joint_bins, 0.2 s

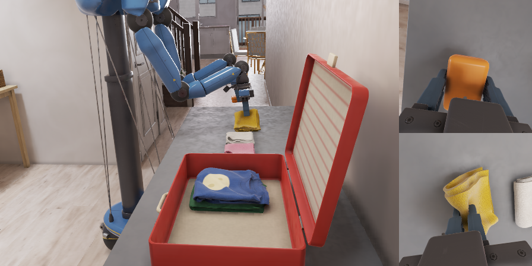R joints -23 20 92 -8 -108 20, 535 -53 79, 11 -9 -99, 1 -100 9, 13. L joints 3 5 114 0 -104 -2, 496 233 88, 24 0 -97, 1 -100 0, 63. Torso joints 682. Base. Camera 529 -1787 574, -13 94 -32, 99 12 -4

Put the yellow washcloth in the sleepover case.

135 124 144 132 128 121 21 128 128 128 128 128 128 158 128 128 128 128
